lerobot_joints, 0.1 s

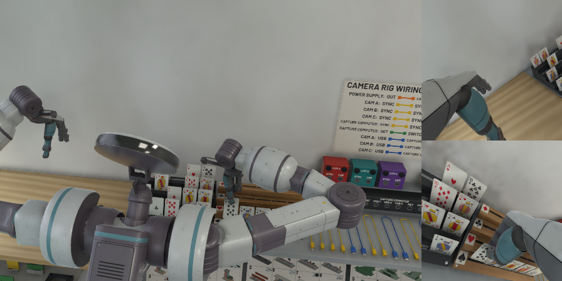R joints 138 62 -90 132 -106 94 -105, 601 -228 105, -19 -7 -98, 97 -16 -17, 0, tips 21 48 153, 25 65 155, 9 54 87. L joints 123 96 -45 128 96 -92 34, 489 450 304, 0 0 -100, -100 0 0, 119, tips 21 14 152, 30 -130 154, 6 -130 154. Torso joints 279. Camera -953 -417 1117, 89 16 -44, 20 -98 4
{"right_j1.pos": 138.0, "right_j2.pos": 62.2, "right_j3.pos": -89.7, "right_j4.pos": 132.5, "right_j5.pos": -106.1, "right_j6.pos": 93.7, "right_j7.pos": -104.5, "right_grip.pos": 0, "right_thumb_x.pos": 21.4, "right_thumb_y.pos": 47.7, "right_thumb_z.pos": 152.7, "right_index_x.pos": 25.0, "right_index_y.pos": 64.6, "right_index_z.pos": 155.1, "right_middle_x.pos": 8.7, "right_middle_y.pos": 54.2, "right_middle_z.pos": 86.8, "left_j1.pos": 123.0, "left_j2.pos": 95.8, "left_j3.pos": -44.6, "left_j4.pos": 128.3, "left_j5.pos": 96.3, "left_j6.pos": -91.9, "left_j7.pos": 34.3, "left_grip.pos": 100, "left_thumb_x.pos": 21.4, "left_thumb_y.pos": 13.5, "left_thumb_z.pos": 151.9, "left_index_x.pos": 29.9, "left_index_y.pos": -129.6, "left_index_z.pos": 153.6, "left_middle_x.pos": 5.8, "left_middle_y.pos": -130.1, "left_middle_z.pos": 154.5, "t1.pos": 279.4}

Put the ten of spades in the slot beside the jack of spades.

{"right_j1.pos": 137.8, "right_j2.pos": 62.2, "right_j3.pos": -89.7, "right_j4.pos": 132.6, "right_j5.pos": -106.4, "right_j6.pos": 93.7, "right_j7.pos": -104.3, "right_grip.pos": 0, "right_thumb_x.pos": 21.8, "right_thumb_y.pos": 50.3, "right_thumb_z.pos": 152.1, "right_index_x.pos": 24.9, "right_index_y.pos": 62.1, "right_index_z.pos": 154.5, "right_middle_x.pos": 8.7, "right_middle_y.pos": 54.1, "right_middle_z.pos": 87.2, "left_j1.pos": 123.0, "left_j2.pos": 95.7, "left_j3.pos": -44.5, "left_j4.pos": 128.3, "left_j5.pos": 96.3, "left_j6.pos": -92.0, "left_j7.pos": 34.3, "left_grip.pos": 100, "left_thumb_x.pos": 21.4, "left_thumb_y.pos": 13.5, "left_thumb_z.pos": 151.9, "left_index_x.pos": 29.9, "left_index_y.pos": -129.6, "left_index_z.pos": 153.6, "left_middle_x.pos": 5.8, "left_middle_y.pos": -130.1, "left_middle_z.pos": 154.5, "t1.pos": 279.2}
